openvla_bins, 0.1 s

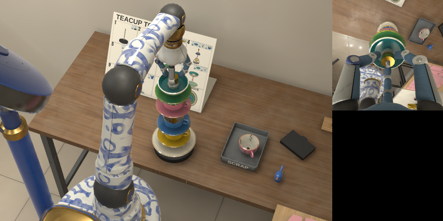R 22 -108 1761, 2 63 78, 82 43 -37, 37, tips 0 -26 146, 23 13 147, -23 14 146. Camera 1686, -2 -63 -78

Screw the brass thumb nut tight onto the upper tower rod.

128 128 128 128 103 95 69 128 128 128 128 128 128 128 128 128
